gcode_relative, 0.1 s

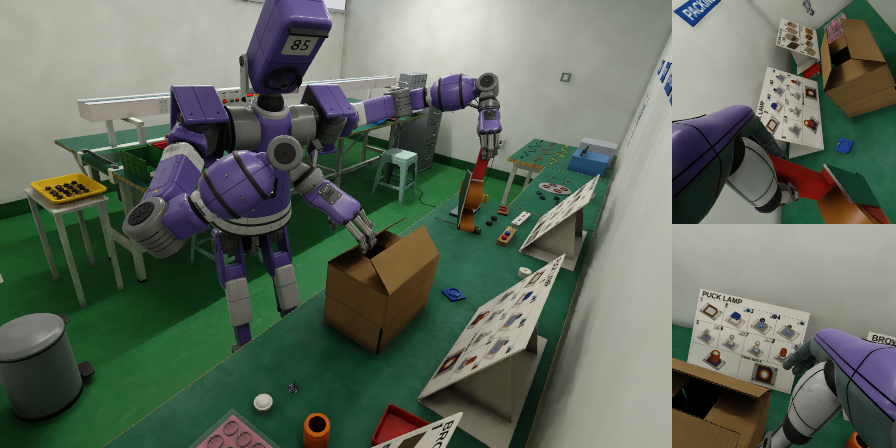R 451 12 1129, -8 42 -90, 96 29 5, 90, tips 15 -6 124, 21 99 126, 4 99 125, -13 99 122. L 311 619 1198, 16 11 -98, -71 71 -4, 16, tips 13 -27 124, 16 -58 126, 4 -58 125, -12 -49 120. Base. Camera 1018 -436 1522, -72 51 -46, 54 84 8

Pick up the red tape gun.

T1 G91 G1 X0.0 Y0.0 Z0.0 A0.0 B0.0 C0.0 S89.6
T2 G91 G1 X-1.1 Y-7.5 Z6.5 A-0.6 B0.0 C-3.6 S0.5
